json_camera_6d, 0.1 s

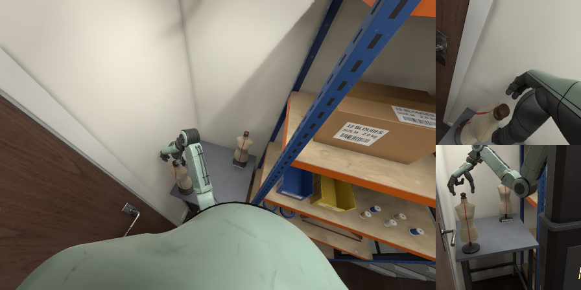R -238 88 803, 0 61 79, -94 -28 22, 85, tips 20 3 149, 30 107 150, 8 107 150, -13 49 80. Base. Head 21 52. Camera 1085, 0 -61 -79
{"arm": {"position": [-0.238, 0.088, 0.803], "rotation": [-0.349, 0.743, -0.571, -0.937, -0.275, 0.216], "gripper": 0.085, "thumb": [0.020, 0.003, 0.149], "index": [0.030, 0.107, 0.150], "middle": [0.008, 0.107, 0.150], "ring": [-0.013, 0.049, 0.080]}, "base": [0.000, 0.000, 0.000], "head": [0.366, 0.916]}

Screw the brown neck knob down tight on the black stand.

{"arm": {"position": [-0.238, 0.092, 0.808], "rotation": [-0.350, 0.744, -0.569, -0.937, -0.276, 0.215], "gripper": 0.077, "thumb": [0.020, 0.007, 0.149], "index": [0.030, 0.101, 0.150], "middle": [0.008, 0.102, 0.150], "ring": [-0.013, 0.049, 0.080]}, "base": [0.000, 0.000, 0.000], "head": [0.366, 0.916]}
